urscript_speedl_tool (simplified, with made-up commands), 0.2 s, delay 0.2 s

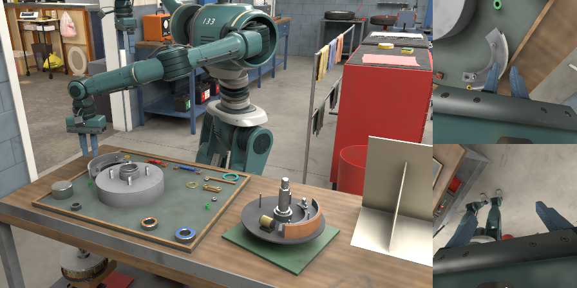R -358 256 1598, 0 100 0, -51 0 86, 110. L -401 508 1143, 0 100 -1, -99 0 13, 21. Base. Camera 1444, 0 39 92, 100 0 0

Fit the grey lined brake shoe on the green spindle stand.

right: speedl(in_tool([0.000, 0.000, 0.000, 0.00, 0.00, 0.00]), a=5)
right: rq_move(0)
left: speedl(in_tool([0.000, 0.005, 0.106, 0.00, 0.00, 0.00]), a=5)
left: rq_move(207)
set_base([0.000, 0.000, 0.00])
